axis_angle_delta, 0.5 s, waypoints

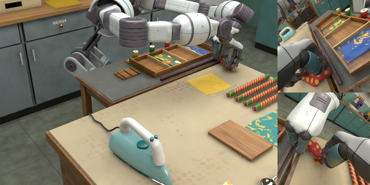R 754 -226 33, -3 -2 -100, 76 65 -3, 0, tips 21 51 152, 30 67 154, 6 65 153. L 688 -139 34, -1 -1 -100, 65 76 -1, 0, tips 22 -51 152, 30 -68 154, 6 -63 152. Base. Camera 762 -1879 808, -25 82 -51, 96 29 0

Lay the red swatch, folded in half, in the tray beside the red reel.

right position: 0.1 0.0 0.6; rotation: 0.49 -0.87 0.06 0.1; thumb: 0.3 1.8 -0.7; index: -0.1 -1.5 -0.6; middle: 0.0 -0.4 -0.1
left position: 0.0 0.0 0.0; thumb: 0.2 -1.8 -0.7; index: -0.1 1.4 -0.6; middle: 0.0 0.3 -0.1
base: 0.0 0.0 0.0
